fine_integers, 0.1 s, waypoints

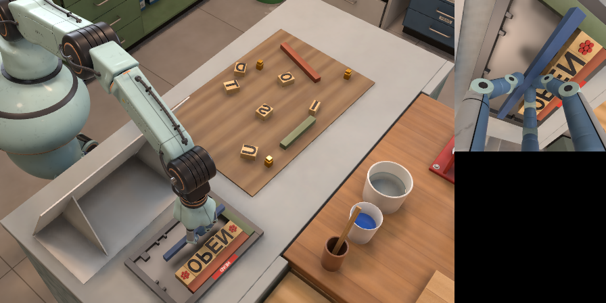R -150 -688 59, 0 1 -100, -8 -100 -1, 10, tips 0 -18 147, 8 6 146, -9 5 148. Base. Camera -575 -1094 1116, 49 37 -79, 61 -79 1
-15020,-68807,5894,-31324,1201,9,1001,0,-1821,14674,820,593,14629,-942,507,14756,0,0,0

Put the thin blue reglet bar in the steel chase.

-15619,-69012,5094,-31368,1195,82,0,0,-636,14217,759,-176,14406,-992,-286,14575,70,31,3
